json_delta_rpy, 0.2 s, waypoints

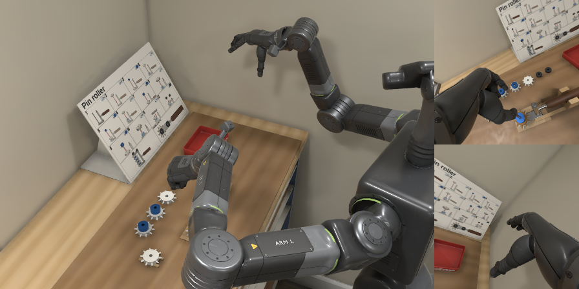R 597 -182 331, 38 0 -92, 92 0 38, 96, tips 15 -12 123, 21 106 124, 4 106 125, -13 107 122, -28 104 102. L 480 225 192, 7 -23 -97, -96 -27 -1, 29, tips 15 -16 124, 15 -77 126, 7 -44 74, -10 -40 66, -21 -40 59. Base. Camera -148 914 1100, 47 -61 -64, -78 -62 1

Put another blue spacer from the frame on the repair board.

{"right": {"position": {"x": -0.1, "y": 0.1, "z": 0.0}, "rotation": {"roll": -0.1, "pitch": 0.0, "yaw": 0.0}, "thumb": {"thumb_x": -0.1, "thumb_y": 0.1, "thumb_z": 0.0}, "index": {"index_x": 0.0, "index_y": -0.1, "index_z": 0.0}, "ring": {"ring_x": 0.0, "ring_y": -0.1, "ring_z": 0.0}}, "left": {"position": {"x": -22.0, "y": 7.3, "z": -18.2}, "rotation": {"roll": -0.4, "pitch": 0.4, "yaw": -0.2}, "thumb": {"thumb_x": -0.3, "thumb_y": 0.6, "thumb_z": 0.0}, "middle": {"middle_x": 0.0, "middle_y": 0.0, "middle_z": 0.1}, "ring": {"ring_x": 0.0, "ring_y": 0.1, "ring_z": 0.0}, "little": {"little_x": 0.2, "little_y": 0.0, "little_z": -0.6}}, "base": {"forward": -0.1, "left": 0.0, "turn_left": 0.0}}
